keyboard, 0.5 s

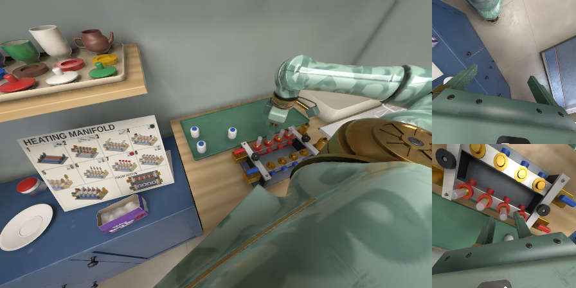R 202 381 376, 2 100 -1, -47 0 -88, 40. L -446 285 -274, -1 100 0, -31 0 -95, 110. Base. Head -42 50. Camera 1408, 0 77 64, 100 0 0

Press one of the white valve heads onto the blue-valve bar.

R> a93 r1 w4 e1 l1 z7
